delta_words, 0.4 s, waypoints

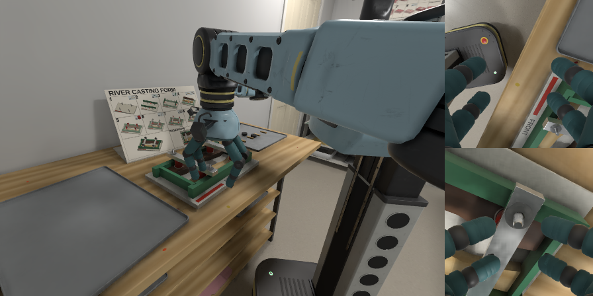R -44 295 772, 0 100 -1, 20 1 98, 32, tips 19 -24 108, 19 24 109, -19 24 109, -19 -24 109. L -7 205 352, 0 100 0, -95 0 32, 56, tips 19 36 131, 19 -36 131, -19 -36 131, -19 36 131. Base. Camera 376, 1 39 92, 100 -4 0

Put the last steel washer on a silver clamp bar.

R up 57 tipaway 0 close 2t500501500i500499501m500498501r500501501 L right 0 open 1i500500500m500500500r500500500 B500500500
